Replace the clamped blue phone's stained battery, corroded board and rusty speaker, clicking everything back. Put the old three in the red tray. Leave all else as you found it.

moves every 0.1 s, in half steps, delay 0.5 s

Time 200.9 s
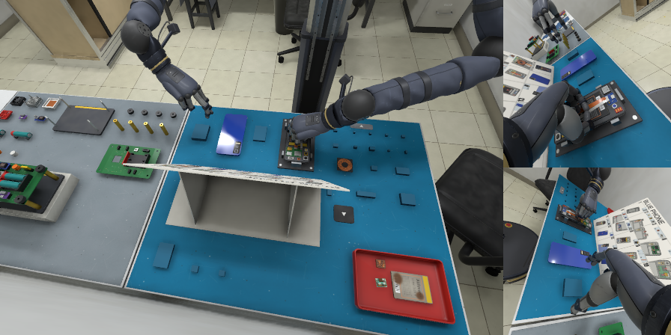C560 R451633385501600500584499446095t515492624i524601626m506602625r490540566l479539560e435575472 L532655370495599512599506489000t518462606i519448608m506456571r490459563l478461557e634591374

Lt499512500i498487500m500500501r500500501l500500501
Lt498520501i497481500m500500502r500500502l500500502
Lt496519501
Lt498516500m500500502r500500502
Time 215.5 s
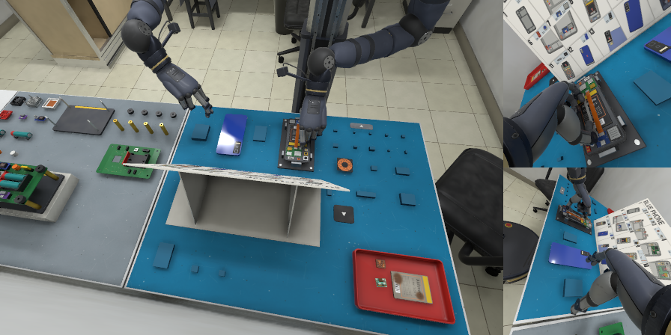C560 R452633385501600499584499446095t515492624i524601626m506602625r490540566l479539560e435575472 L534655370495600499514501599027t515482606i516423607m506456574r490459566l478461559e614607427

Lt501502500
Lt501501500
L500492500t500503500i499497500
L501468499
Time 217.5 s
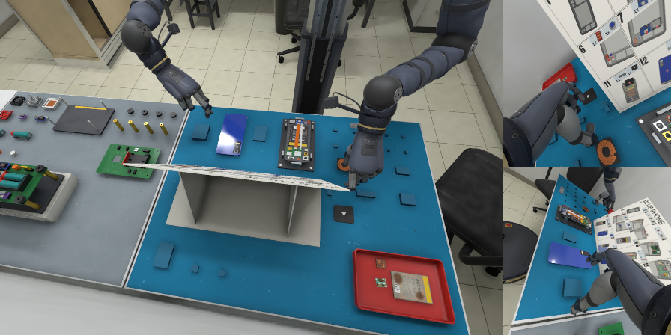C560 R452633385501600500584499446095t515492624i524601626m506602625r490540566l479539560e435575473 L558644326494600502514499599031t515485607i516422608m506456574r490459566l478461559e628604401

L499534499
L500516503
hold
hold
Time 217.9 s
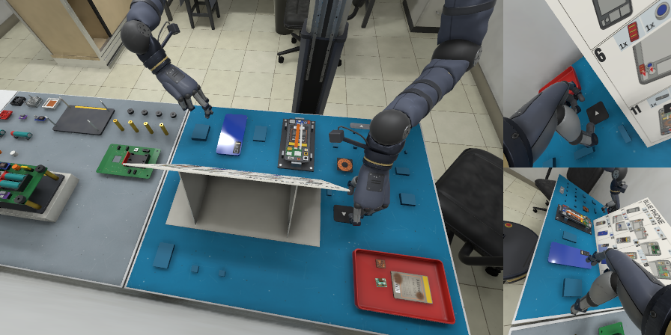C560 R451633385501600500584499446095t515492624i524601626m506602625r490540566l479539560e435575473 L558651308493600502514498599031t515485607i516422608m506456574r490459566l478461559e623602389

hold
hold
hold
hold
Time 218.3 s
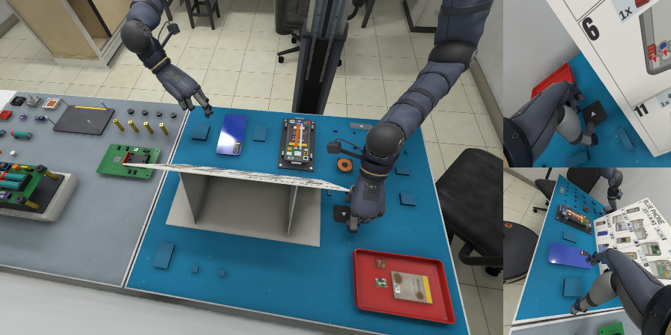C560 R451633385501600500584499446095t515492624i524601626m506602625r490540566l479539560e435575473 L558657307493600502514499599031t515485607i516422608m506456574r490459566l478461559e621602388

L497514503
L496526504500502500500
L497524503
L499516501
L501508501501500501500
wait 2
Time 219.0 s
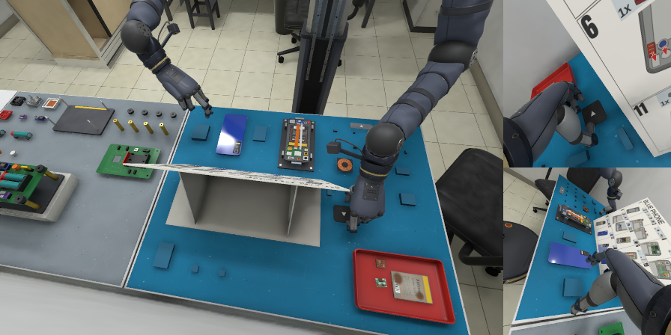C560 R451633385501600500584499446095t515492624i524601626m506602625r490540566l479539560e435575472 L558658307493600502514499599031t515485607i516422608m506456574r490459566l478461559e621602388

hold
Lt501495499i501505500
hold
Lt501496499i501505500
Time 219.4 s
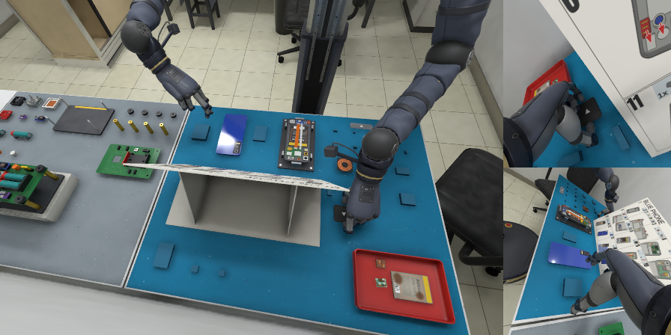C560 R451633385501600500584499446095t515492624i524601626m506602625r490540566l479539560e435575472 L557662308493600502515499599031t515485607i516422608m506456574r490459566l478461559e620602389

L500500500t500500499i500501500
Lt500497499i500503499m500500499r500500498
Lt500495499i500505498m500500497r500500497l501500497
L500498500
L500494500m500500497r500500497
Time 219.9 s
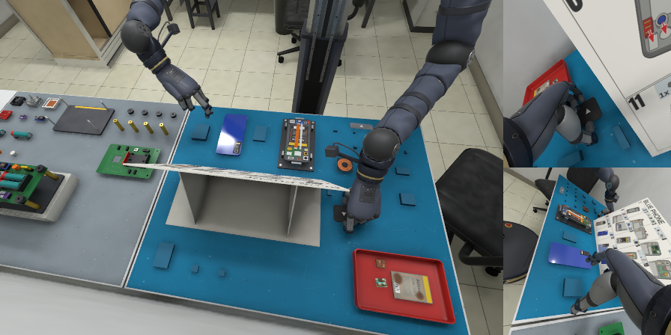C560 R451633385501600500584499446095t515492624i524601626m506602625r490540566l479539560e435575473 L557662308493600503515499599027t516483607i516424608m506456574r490459566l478461559e620602389

L500488500m500500497r500500497l501500498
L500480500m500500497l500500498
L500476500m500500497r500500497l500500498
L500478500
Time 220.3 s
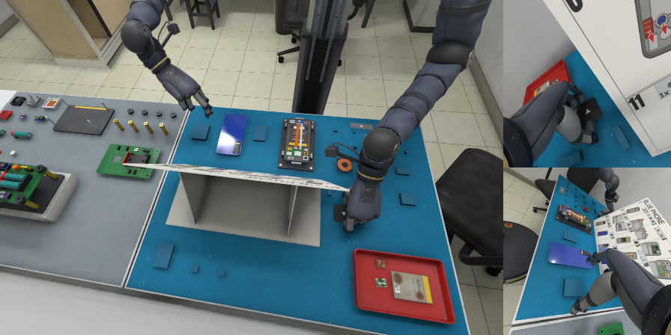C560 R451633385501600500584499446095t515492624i524601626m506602625r490540566l479539560e435575473 L557662308493600503515499599027t516482607i516424608m506456573r490459565l479461559e620602389

L500484500m501500497r499500497l500499498
hold
Lm500500497r500499497l500499498
hold
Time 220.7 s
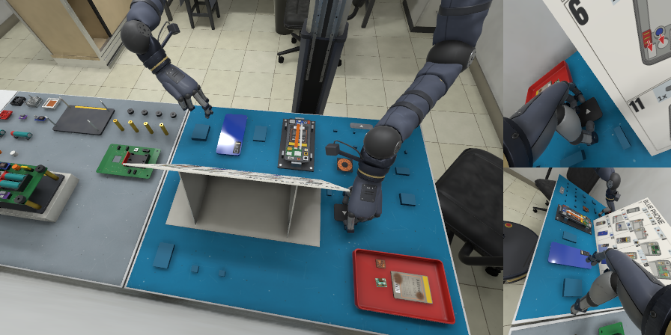C560 R451633385501600500584499446095t515492624i524601626m506602625r490540566l479539560e435575472 L557659308493600503515499599027t516482607i516424608m506456569r491460561l479461555e621602389

Lm500499498l500499499
Lm500499498r499499499l500499499
hold
L500486503
